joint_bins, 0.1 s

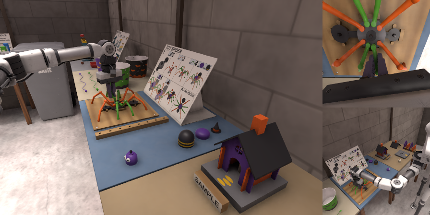R joints -76 92 87 81 89 93 88, 724 343 56, 0 0 -100, -100 6 0, 9. Torso joints 541. Base. Camera 315 -437 414, 62 64 -45, 72 -69 1

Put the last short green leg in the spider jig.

128 128 128 128 128 127 128 0 128 128 128 128
